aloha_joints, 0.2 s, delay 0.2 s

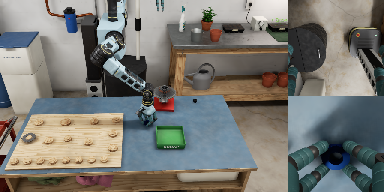R joints 36 109 -73 106 97 -52 -143, 279 -546 16, 0 0 -100, -76 65 0, 18, tips 19 -17 130, 19 17 131, -19 17 130, -19 -18 130. L joints 5 134 7 92 134 -98 96, 382 421 398, 0 0 -100, 0 -100 0, 112, tips 19 66 131, 19 -66 131, -19 -66 131, -19 66 131. Torso joints 755. Base. Camera 262 -1739 1031, 0 82 -57, 100 0 0
[0.082, 2.331, 0.114, 1.603, 2.345, -1.713, 1.675, 1.00, 0.019, 0.066, 0.131, 0.019, -0.066, 0.131, -0.019, -0.066, 0.131, -0.019, 0.066, 0.131, 0.629, 1.911, -1.281, 1.854, 1.696, -0.905, -2.491, 0.16, 0.019, -0.017, 0.130, 0.019, 0.017, 0.131, -0.019, 0.017, 0.130, -0.019, -0.018, 0.130, 0.755, 0.000, 0.000, 0.000]

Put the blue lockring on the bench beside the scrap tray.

[0.081, 2.331, 0.114, 1.603, 2.346, -1.713, 1.675, 1.00, 0.019, 0.066, 0.131, 0.019, -0.066, 0.131, -0.019, -0.066, 0.131, -0.019, 0.066, 0.131, 0.629, 1.910, -1.281, 1.853, 1.697, -0.905, -2.491, 0.31, 0.019, -0.027, 0.130, 0.019, 0.028, 0.131, -0.019, 0.027, 0.130, -0.019, -0.028, 0.131, 0.755, 0.000, 0.000, 0.000]
